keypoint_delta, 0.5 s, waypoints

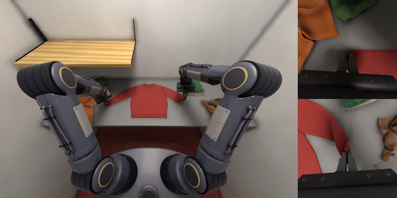R 261 556 455, 22 97 -5, 95 -23 -21, 3. L -348 633 468, -25 93 29, 76 0 65, 4. Base. Head 0 52. Camera 1468, 0 79 61, 100 0 0

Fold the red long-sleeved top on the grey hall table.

R408489483527496511534487523 L500500500504500503497500497 B500500500 E501499
